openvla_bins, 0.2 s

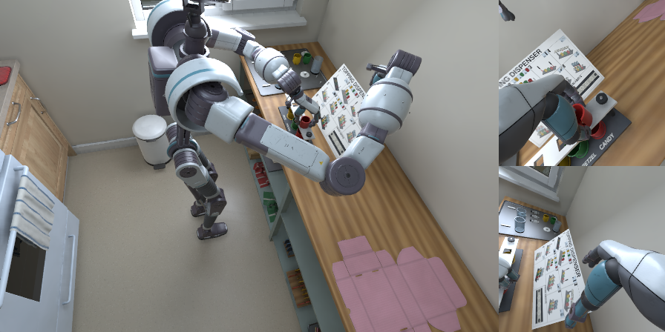R 520 -308 1199, -6 56 82, 34 -77 55, 119, tips 21 -14 152, 30 130 154, 6 130 155. L 278 -216 1422, -5 56 82, -100 -9 0, 42, tips 21 -26 153, 30 -88 154, 5 -89 155. Base. Camera 2012, 7 -56 -83

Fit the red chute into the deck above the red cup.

128 128 128 128 128 128 255 128 128 128 128 128 128 128 128 128 128 128 128 128 128 128 58 128 128 128 128 128 128 128 128 128 128 128 128
